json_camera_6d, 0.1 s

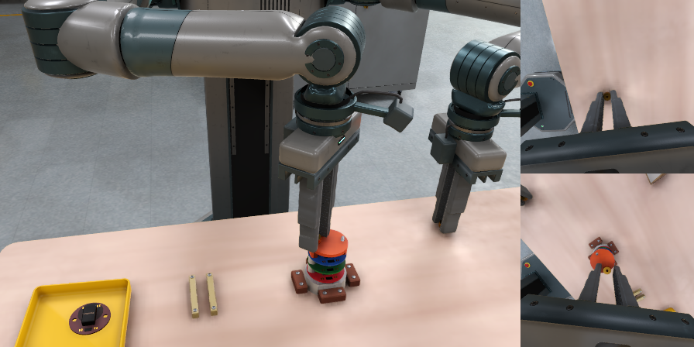R 73 81 677, 0 83 55, -53 47 -71, 26. L 302 76 823, 0 83 56, 18 55 -82, 16. Camera 532, 0 -84 -55
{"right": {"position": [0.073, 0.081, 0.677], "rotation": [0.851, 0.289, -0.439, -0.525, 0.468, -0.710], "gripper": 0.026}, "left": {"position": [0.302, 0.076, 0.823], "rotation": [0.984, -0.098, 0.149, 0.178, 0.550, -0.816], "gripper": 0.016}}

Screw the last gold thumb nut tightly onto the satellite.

{"right": {"position": [0.073, 0.081, 0.677], "rotation": [0.729, 0.378, -0.571, -0.685, 0.401, -0.609], "gripper": 0.000}, "left": {"position": [0.302, 0.076, 0.823], "rotation": [0.984, -0.097, 0.149, 0.178, 0.550, -0.816], "gripper": 0.000}}
